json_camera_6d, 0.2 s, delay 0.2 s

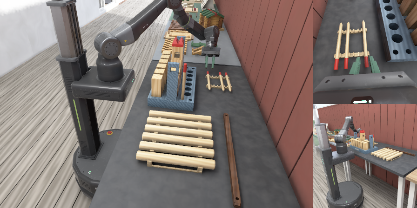R 334 -237 1391, -10 99 -10, -99 -9 11, 27. Base. Camera 1454, 1 -83 -56
{"arm": {"position": [0.334, -0.237, 1.391], "rotation": [-0.101, -0.110, -0.989, -0.990, -0.091, 0.111], "gripper": 0.027}, "base": [0.000, 0.000, 0.000]}

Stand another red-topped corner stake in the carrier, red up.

{"arm": {"position": [0.331, -0.226, 1.396], "rotation": [-0.101, -0.110, -0.989, -0.990, -0.091, 0.111], "gripper": 0.027}, "base": [0.000, 0.000, 0.000]}
